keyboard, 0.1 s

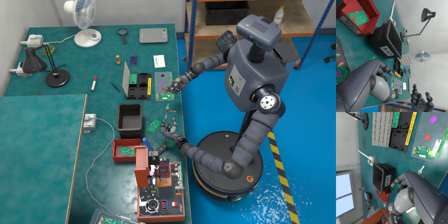R 0 1335 1135, -58 -5 -81, -53 78 33, 29, tips 15 16 124, 15 77 125, 6 43 74, -10 40 66, -21 39 59. L -2 1398 964, -1 -14 99, 88 -47 -5, 26, tips 15 -18 124, 15 -75 125, 7 -43 74, -10 -40 66, -22 -39 59. Base. Camera 1542, 0 81 59, 100 0 0

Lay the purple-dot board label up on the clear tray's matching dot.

L> f2 s5 k3 e2 j2 x1
